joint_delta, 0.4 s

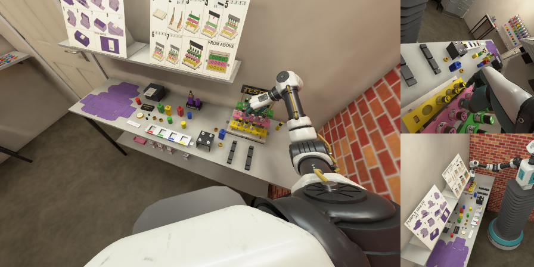R joints 29 42 78 76 -99 -81, 481 -418 165, 14 -2 -99, 18 98 0, 18, tips 15 24 124, 15 70 125, 7 44 74, -10 41 65, -21 39 59. Torso joints 439. Base. Head -14 55. Camera 62 -22 711, 55 -14 -82, -24 -97 0

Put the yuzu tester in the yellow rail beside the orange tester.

R429630507548629746499t500500500i500500500m500500500r500499501l500500500 B500500500
